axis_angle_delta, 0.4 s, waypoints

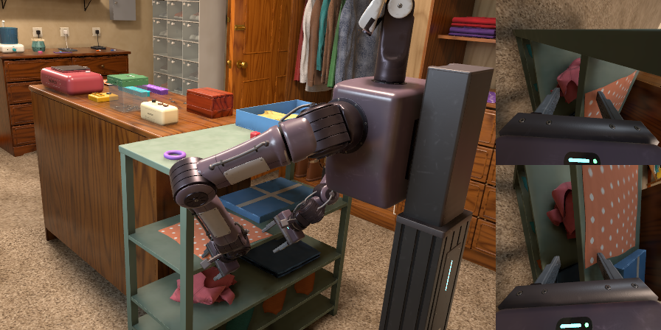R 478 -115 568, 66 17 -73, 74 0 67, 71. L 483 161 567, 67 -14 -73, 74 0 67, 71. Base. Camera -486 1027 1362, 65 -68 -33, -71 -70 5

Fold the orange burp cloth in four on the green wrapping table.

right position: -1.2 0.0 -0.2; rotation: -0.01 0.99 -0.13 0.5; gripper: 7.0
left position: -1.4 0.0 -0.1; rotation: 0.06 1.00 0.01 0.4; gripper: 7.1
base: 0.0 0.0 0.0
